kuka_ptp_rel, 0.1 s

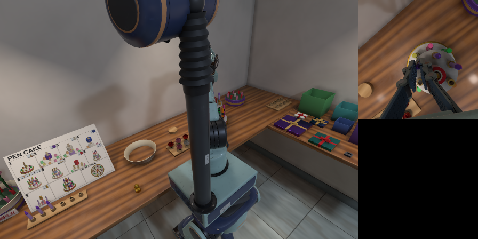R joints 31 43 -22 76 28 49 -36, 527 -452 225, 27 -13 -95, -43 -90 0, 10. Torso joints 377. Base. Camera -355 355 773, 72 -44 -53, -57 -81 -11

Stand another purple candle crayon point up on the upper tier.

PTP_REL {A1 0.07, A2 0.17, A3 0.03, A4 -0.16, A5 0.03, A6 0.02, A7 -0.01}
GRIP(0.0)
